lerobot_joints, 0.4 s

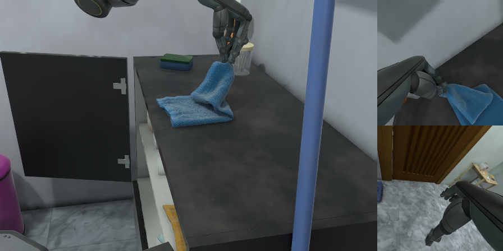R joints 20 36 83 34 -66 2, 687 -495 870, 0 0 -100, 100 0 0, 114, tips 18 -13 147, 25 124 148, 5 125 149, -15 125 145, -33 123 122. L joints 6 39 113 11 -91 51, 553 529 919, 2 2 -100, -75 -66 -3, 0, tips 19 -45 149, 28 -60 150, 4 -60 149, -15 -57 145, -33 -59 130. Torso joints 833. Camera 856 -268 1162, -40 79 -46, 88 47 4
{"right_j1.pos": 20.1, "right_j2.pos": 35.6, "right_j3.pos": 82.9, "right_j4.pos": 34.3, "right_j5.pos": -66.4, "right_j6.pos": 2.0, "right_grip.pos": 100, "right_thumb_x.pos": 17.7, "right_thumb_y.pos": -12.6, "right_thumb_z.pos": 147.0, "right_index_x.pos": 25.1, "right_index_y.pos": 124.1, "right_index_z.pos": 148.4, "right_middle_x.pos": 4.7, "right_middle_y.pos": 124.6, "right_middle_z.pos": 149.1, "right_ring_x.pos": -14.9, "right_ring_y.pos": 125.1, "right_ring_z.pos": 144.7, "right_little_x.pos": -33.4, "right_little_y.pos": 122.9, "right_little_z.pos": 122.4, "left_j1.pos": 6.3, "left_j2.pos": 39.3, "left_j3.pos": 113.1, "left_j4.pos": 11.1, "left_j5.pos": -90.8, "left_j6.pos": 51.5, "left_grip.pos": 0, "left_thumb_x.pos": 18.5, "left_thumb_y.pos": -45.5, "left_thumb_z.pos": 149.3, "left_index_x.pos": 28.4, "left_index_y.pos": -59.7, "left_index_z.pos": 149.6, "left_middle_x.pos": 4.5, "left_middle_y.pos": -59.7, "left_middle_z.pos": 149.0, "left_ring_x.pos": -15.3, "left_ring_y.pos": -57.5, "left_ring_z.pos": 144.8, "left_little_x.pos": -32.5, "left_little_y.pos": -59.4, "left_little_z.pos": 129.8, "t1.pos": 832.9}

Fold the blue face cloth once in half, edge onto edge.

{"right_j1.pos": 20.1, "right_j2.pos": 35.7, "right_j3.pos": 83.0, "right_j4.pos": 34.3, "right_j5.pos": -66.4, "right_j6.pos": 2.0, "right_grip.pos": 100, "right_thumb_x.pos": 17.7, "right_thumb_y.pos": -12.6, "right_thumb_z.pos": 147.0, "right_index_x.pos": 25.1, "right_index_y.pos": 124.1, "right_index_z.pos": 148.4, "right_middle_x.pos": 4.7, "right_middle_y.pos": 124.6, "right_middle_z.pos": 149.1, "right_ring_x.pos": -14.9, "right_ring_y.pos": 125.1, "right_ring_z.pos": 144.7, "right_little_x.pos": -33.4, "right_little_y.pos": 122.9, "right_little_z.pos": 122.4, "left_j1.pos": 9.3, "left_j2.pos": 38.0, "left_j3.pos": 98.8, "left_j4.pos": 10.2, "left_j5.pos": -79.4, "left_j6.pos": 48.0, "left_grip.pos": 0, "left_thumb_x.pos": 21.8, "left_thumb_y.pos": -81.7, "left_thumb_z.pos": 133.1, "left_index_x.pos": 22.7, "left_index_y.pos": -40.7, "left_index_z.pos": 141.6, "left_middle_x.pos": 5.4, "left_middle_y.pos": -51.2, "left_middle_z.pos": 144.3, "left_ring_x.pos": -15.3, "left_ring_y.pos": -58.2, "left_ring_z.pos": 144.8, "left_little_x.pos": -32.5, "left_little_y.pos": -59.4, "left_little_z.pos": 129.8, "t1.pos": 832.9}
